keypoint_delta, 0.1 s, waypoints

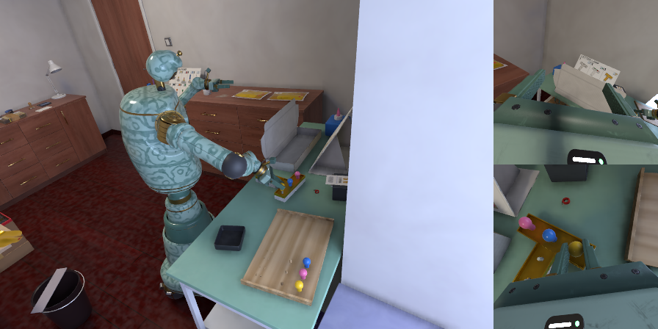R 64 808 1115, 68 73 0, 1 0 -100, 26. L -168 486 1782, 99 7 -15, -14 -7 -99, 110. Base. Camera 882, -7 52 85, 99 13 0

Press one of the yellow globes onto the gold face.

R501511500500500474499500525 L500500500499500500499499500 B500500500
